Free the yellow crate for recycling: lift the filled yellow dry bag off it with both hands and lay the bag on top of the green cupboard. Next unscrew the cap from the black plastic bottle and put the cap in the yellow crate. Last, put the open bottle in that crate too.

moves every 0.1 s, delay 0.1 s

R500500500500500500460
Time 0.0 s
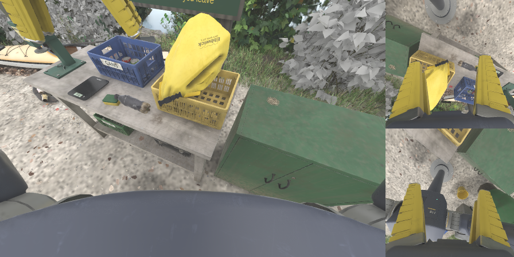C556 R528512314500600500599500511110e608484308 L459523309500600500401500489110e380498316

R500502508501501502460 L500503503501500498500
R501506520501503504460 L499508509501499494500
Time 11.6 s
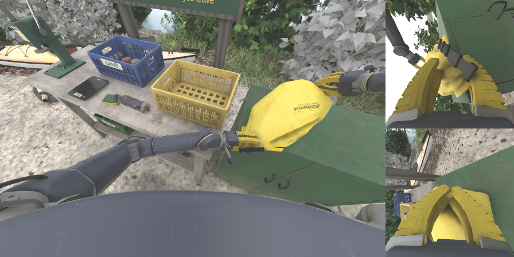C556 R656606385473564572552573455000e667563256 L571637322598521506479598495044e428636310

R511502508 L493499498
R509501507 L493499497
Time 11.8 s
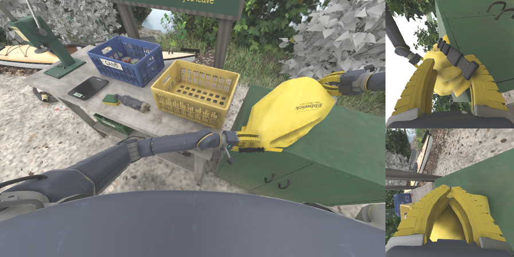C556 R657606386473564572552573455000e667564258 L571637322597522505478598495063e428635311

R507500504 L495499497
R504500503 L497500499
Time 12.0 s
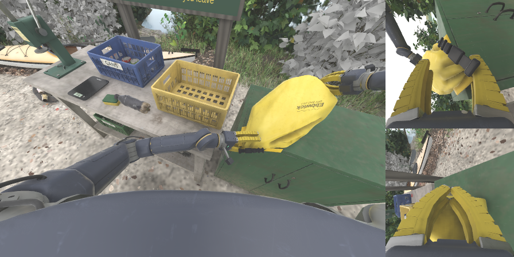C556 R660606388473564572552573455000e666565260 L569637321597522505478597495082e426635310

R503500502 L498500500
hold
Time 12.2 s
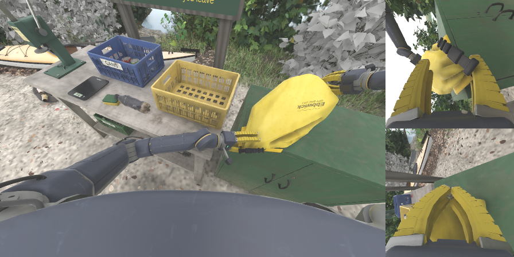C556 R660606389473564572552573455000e666566260 L568637321597522505478597495082e426635310

hold
hold
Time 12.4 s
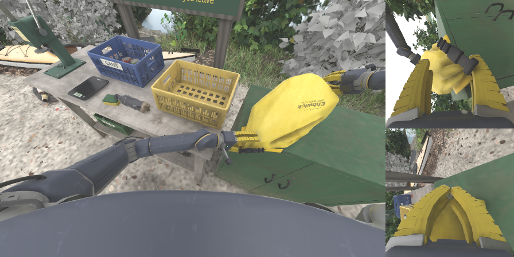C556 R661606389473564572552573455000e666566261 L568637321597523505478597495082e425635310

hold
hold
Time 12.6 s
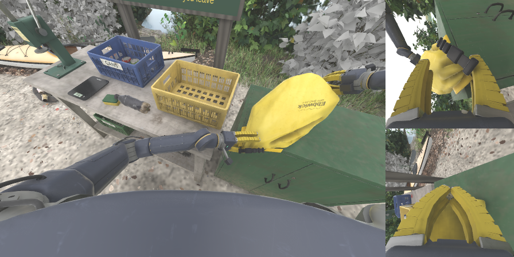C556 R661606389473564572552573455000e666566260 L568637321597523505478597495082e425635310

hold
hold
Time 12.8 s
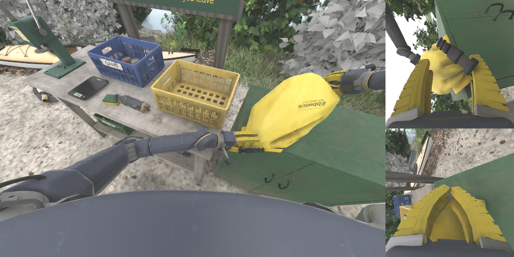C556 R661606389473564572552573455000e666566260 L568637321597523505478597495082e425635310

hold
hold
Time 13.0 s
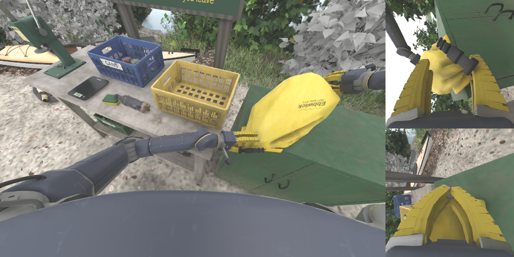C556 R661606389473564572552573455000e666566260 L568637321597523505478597495082e425635310

hold
hold
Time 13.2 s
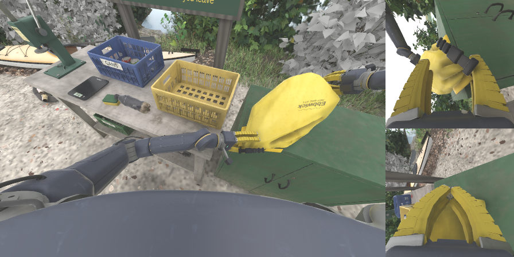C556 R661606389473564572552573455000e666566260 L568637321597523505478597495082e425635310

hold
hold
R504487500 L486497499
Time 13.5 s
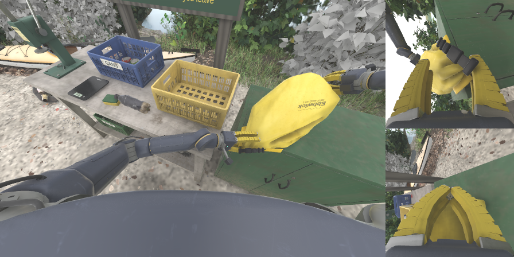C556 R661606389473564572552573455000e666566260 L568637321597523505478597495082e425635310

R508471500499501501500 L470493499
R505456500495504504500 L452489500498500501500
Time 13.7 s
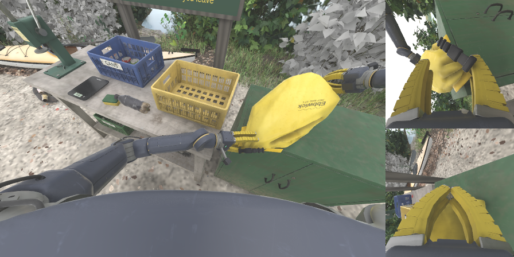C556 R661605389473564572552573455000e666565260 L566636321597523505478597495082e423635310

R499451500491507509500 L442486502495499502500
R486460499486512514500 L437483508487496503500
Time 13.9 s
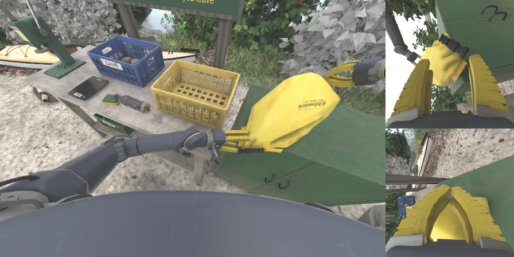C556 R663593389473566570547573450000e666563261 L553634321597524505476597493082e414633310

R474473498482515518500 L438482514478493504500e443471500
R467481499481517520500 L439482520472492506500e446464503
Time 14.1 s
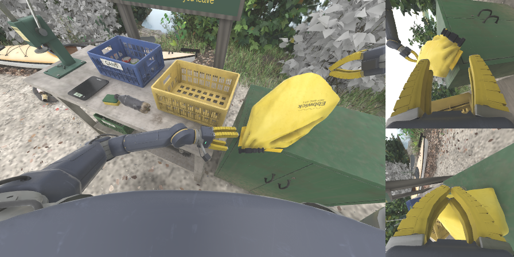C556 R661586388472569567537572441000e666560265 L543631322596526506475596486082e402629309

R466483499480517521500 L440482523469491507518e449460502
R466483498480517521500 L441481522469491507500e452459500
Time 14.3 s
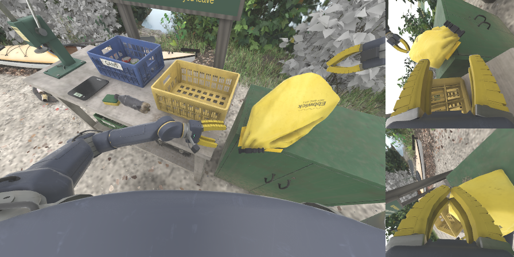C556 R652581388469574559513565425000e665559268 L527626327594533506472587460082e390622309

R466483499480517520540 L441482523469490507500
R466483499481516520540 L443484523469487507500
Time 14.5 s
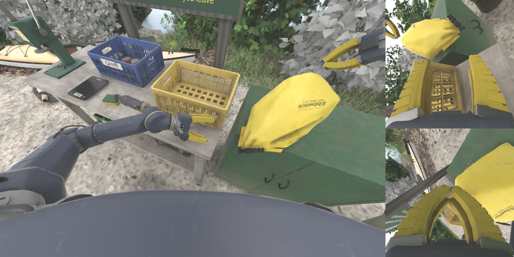C556 R645577388464577552494554416000e663557273 L515622332592539505471574440082e380613309

R467482499481516521540 L447486521471484507500
R467483499480517521540 L453489518474481507500
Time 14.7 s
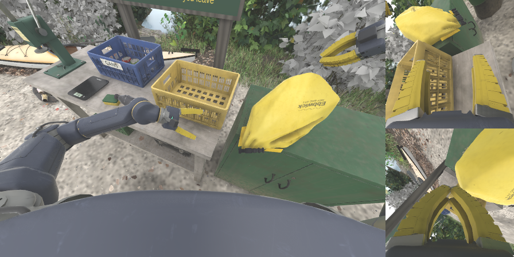C556 R637574387458578546477540411000e661556278 L503619337589545505475557422099e371605307

R465483499480517520540 L457493517477477508500
R463484498480518518534 L459495516479475508500
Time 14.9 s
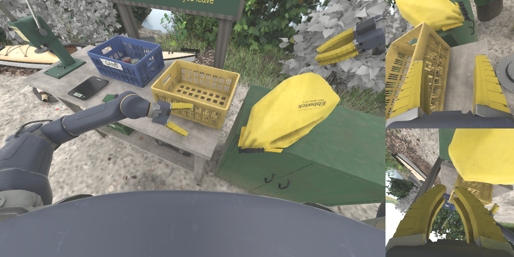C556 R630570387452578540460521411025e660555282 L493617340586551509485541410100e364600304

R461486498478519516500 L460495516479475508500
R458488499477519513500 L460495515480475508500
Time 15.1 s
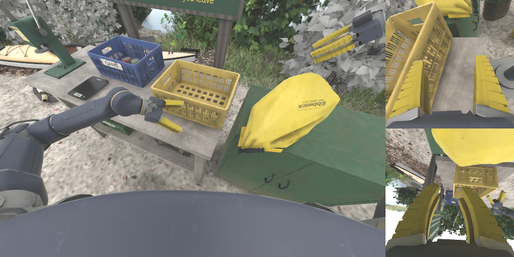C556 R622567387447577535447502415051e658554285 L484616344580558516501526403100e359596301

R456489500477520511500 L460496515480474509500
R455490499476520510500 L461496514480474508500
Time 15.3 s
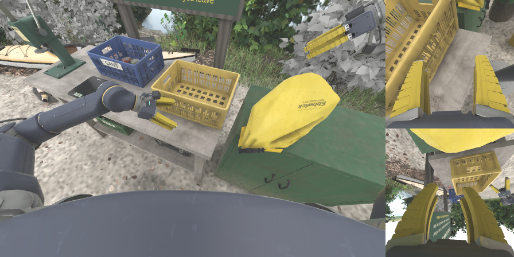C556 R615565387445578531438487422053e656554290 L478615346575563520513515402100e356592299

R455490499476520510500 L461496515480475508500
R455491499476520510500 L461496516481474507500
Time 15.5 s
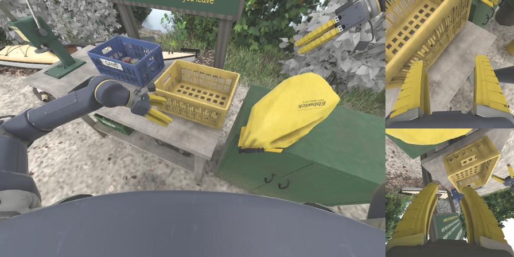C556 R603562386443579524428466440053e653553294 L467614350565572524536499407100e353588298

R455491499476520510500 L462496517483472506500
R455490499476520509500 L465498517485470504500e494485499
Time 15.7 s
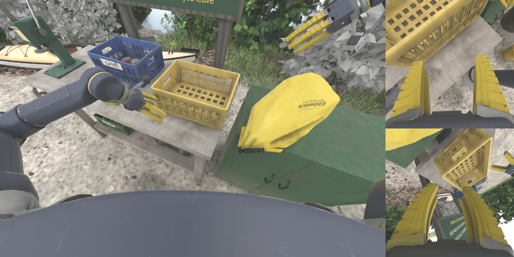C556 R594560386441578519423452459053e650553299 L459613353556579525554489416100e352584298

R454491499475520508500 L466498519487469503500
R455493499475520505500 L467499518489469503500
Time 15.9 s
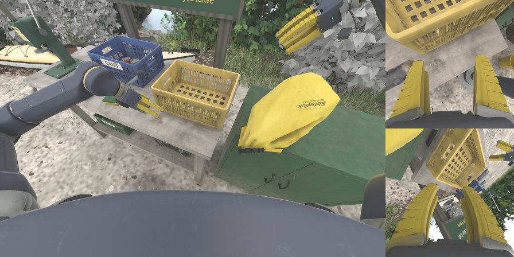C556 R584558386438577514422441480053e646553304 L451613357548583529571482432100e350581297

R456495500474520502500 L467499518489468503500
R457496500473519500500 L466498518489468503500
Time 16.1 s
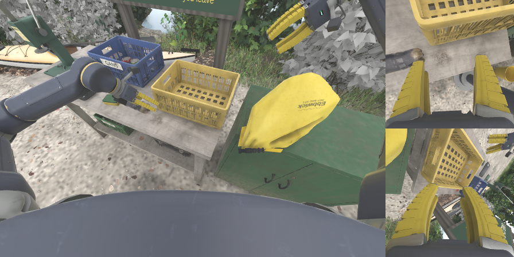C556 R574557386438578509422437503053e641552309 L444612361540586532585479452100e349579297

R458497501473519498500 L467498519489469503500
R458498501473518497500 L470499519489469503500
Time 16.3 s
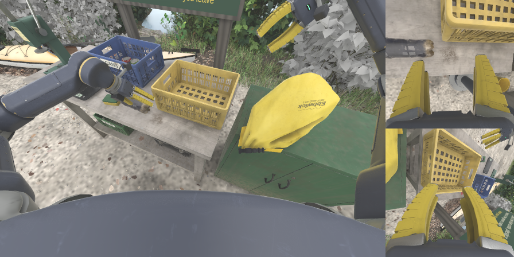C556 R568556386438579504423439521053e636551315 L439612364533589533592477469100e349577298

R458497500473518498500 L473500519490469503500
R457497500473519498500 L477500519491468503500
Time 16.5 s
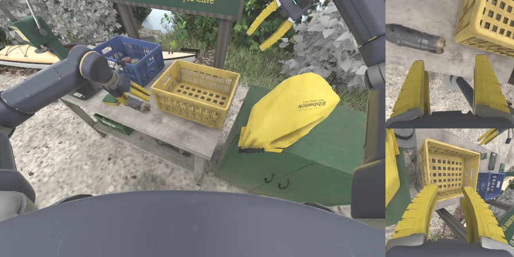C556 R556555386440580494428450547053e629549321 L431612369521593531597478499100e350576300

R458497500473519498500 L481501519491468502500
R458497501473518497500 L482502519491468502500
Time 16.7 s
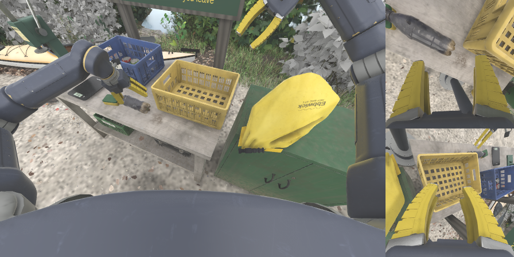C556 R547555386440579486435462566053e622548326 L426612373513595529595480524100e352575303

R458498501474518496500 L483502519491468502500
R457499500475519494500 L484502519491468502500
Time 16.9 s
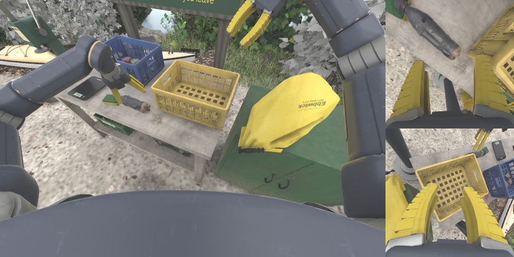C556 R538554386440577478444479580053e615547331 L422612377506597524587483547100e355574307

R457500500475519492500 L484501520491468502500
R458500501475519490500 L484502519492469503500e514485520
